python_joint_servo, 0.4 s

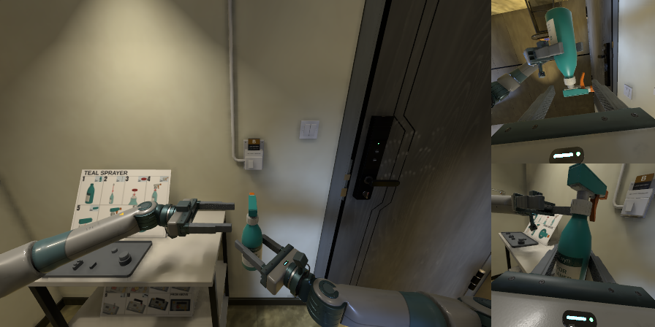R joints 56 44 -81 134 157 44 83, 586 -2 926, 73 69 0, 69 -73 0, 66. L joints 71 52 -74 106 -17 39 -83, 581 53 1021, -1 -100 0, 100 -1 0, 95. Torso joints 578. Base. Head 0 19. Camera 149 2 1346, 94 0 -33, 0 -100 0
right.servo_j([0.977, 0.771, -1.420, 2.338, 2.742, 0.760, 1.444])
right.gripper.move(0.066)
left.servo_j([1.235, 0.900, -1.283, 1.848, -0.297, 0.673, -1.448])
left.gripper.move(0.095)
torso.move(0.578)
base.move(0.000, 0.000, 0.000)
head.move(0.002, 0.330)

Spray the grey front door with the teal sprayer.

right.servo_j([0.977, 0.772, -1.419, 2.338, 2.742, 0.758, 1.445])
right.gripper.move(0.056)
left.servo_j([1.236, 0.899, -1.284, 1.848, -0.297, 0.672, -1.447])
base.move(0.004, -0.123, 0.000)
head.move(0.001, 0.332)
